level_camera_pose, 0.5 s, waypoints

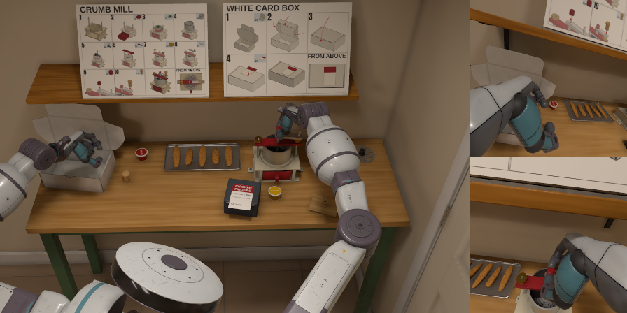R 166 1261 1455, -41 91 10, 17 -3 99, 6, tips 25 38 133, 27 73 135, 9 56 78. L -454 1260 1322, 69 71 13, 19 0 -98, 22, tips 24 -29 133, 25 -88 135, 9 -54 93. Base. Camera 2303, 0 69 72, 100 -1 0
R542815614459591510517497599006t500500500i500500500m500500500 L387815580569571513519500402022t500500500i500500500m500500500 B500500500

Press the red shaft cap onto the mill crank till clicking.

R541818614460591511517496599000t501506498i501494497m500499501
